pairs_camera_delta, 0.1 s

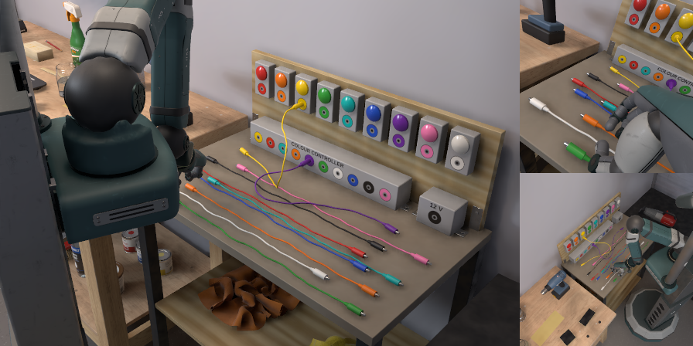R -185 25 1414, -30 68 66, 64 -37 68, 8, tips 18 31 106, 18 63 108, 6 43 74. Base. Camera 1656, -1 -86 -51

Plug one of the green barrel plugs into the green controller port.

position x=-2 y=+11 z=+6 rotation rx=-1.0 ry=-1.7 rz=-3.9 grip=+1 thumb thumb_x=+0 thumb_y=+0 thumb_z=+0 index index_x=+0 index_y=+1 index_z=+0 middle middle_x=+0 middle_y=+0 middle_z=+0
